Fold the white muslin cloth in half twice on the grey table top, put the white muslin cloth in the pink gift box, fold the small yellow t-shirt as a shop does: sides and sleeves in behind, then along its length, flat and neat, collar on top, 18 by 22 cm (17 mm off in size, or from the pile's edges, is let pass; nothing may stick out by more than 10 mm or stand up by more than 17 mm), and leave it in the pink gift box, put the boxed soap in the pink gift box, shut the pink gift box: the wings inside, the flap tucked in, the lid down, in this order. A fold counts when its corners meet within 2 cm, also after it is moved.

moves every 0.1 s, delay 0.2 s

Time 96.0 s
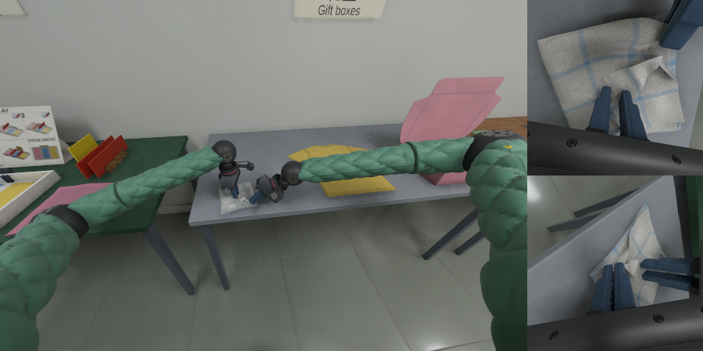C539 R486634374429570503430429508002e642558343 L469637385510599499487501401005e357604323

L499500496
hold
hold
hold
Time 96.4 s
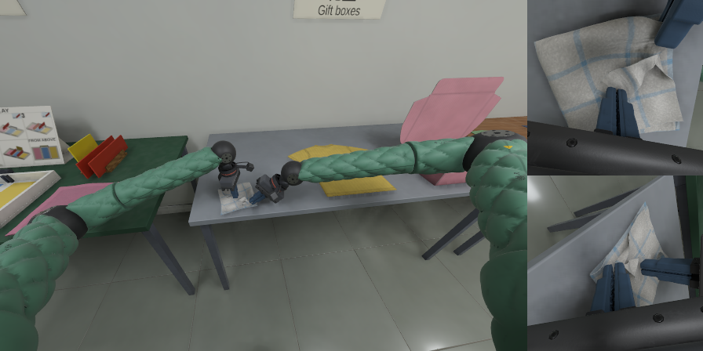C539 R486634374429570503430429508002e642558343 L469637384510599499487501401001e356604322

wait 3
L500497498
L499494497
L499490496501500499500
L498488495503501498500
L498488493506502498500
L498489492507503498500
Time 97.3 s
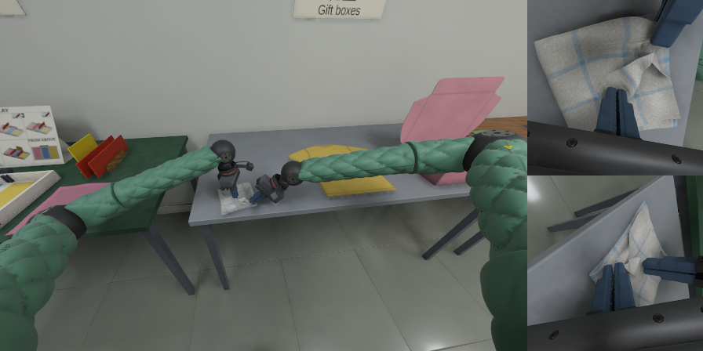C539 R486634374429570503430429508002e642557343 L469635384511599500487501401001e356604322

L498492493506503498500
L498495495504502498500
hold
L500498499501500500500
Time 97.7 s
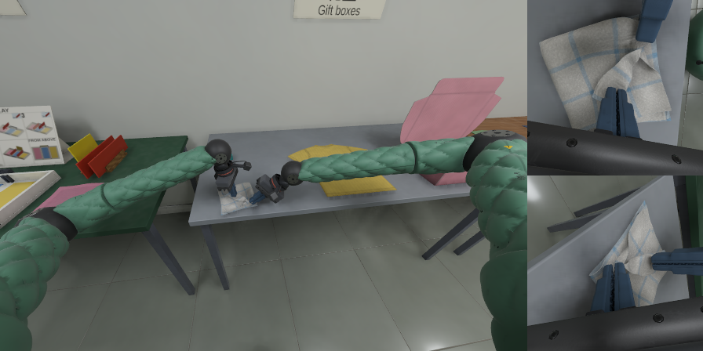C539 R486634374429570503430429508002e642557343 L468631381514599508484510402001e352603319

hold
hold
L499498497503502499500
L497497494507504498500
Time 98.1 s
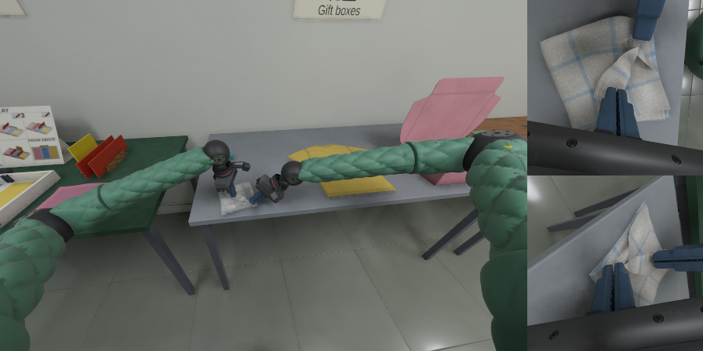C539 R486634374429570503430429508002e642557343 L468631381514598509483512402001e351603318

L496496492511505497500
L495496491513506497500
L495497490514507497500
L495498490515507497500
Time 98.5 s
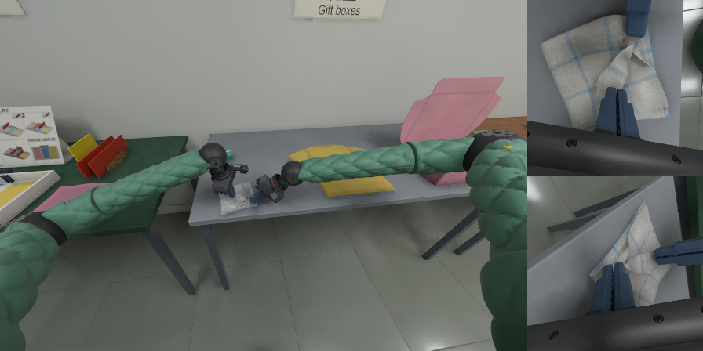C539 R486634374429570503430429508002e642557343 L467630379517597517479521404001e347603314

L495499491515506497500
L496501491514505497500
L496502491515505498500
L496503491515505499500
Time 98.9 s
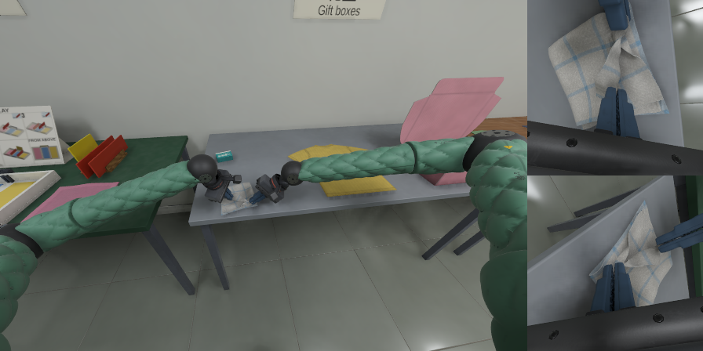C539 R486634374429570503430429508002e642558343 L465630375525590537471543415001e338604303

L496504491515505499500
L497504492513505499500
L498503493510504499500
L498502495507503499500
